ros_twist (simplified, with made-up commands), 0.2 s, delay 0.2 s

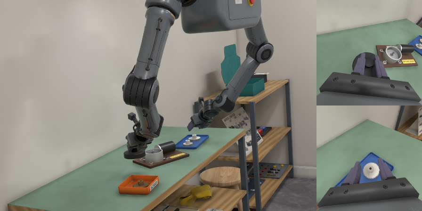R 437 -458 74, 73 -39 -57, -47 -88 0, 50. L 413 63 120, 73 -43 -53, -51 -86 0, 26. Base. Camera -770 1451 614, 59 -79 -18, -81 -58 -10

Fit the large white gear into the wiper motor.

right_twist: {linear: {x: 0.022, y: -0.010, z: -0.082}, angular: {x: 0.00, y: 0.00, z: 0.00}}
right_gripper: {position: 0.040}
left_twist: {linear: {x: 0.000, y: 0.000, z: 0.000}, angular: {x: 0.00, y: 0.00, z: 0.00}}
left_gripper: {position: 0.000}
cmd_vel: {linear: {x: 0.000, y: 0.000}, angular: {z: 0.00}}
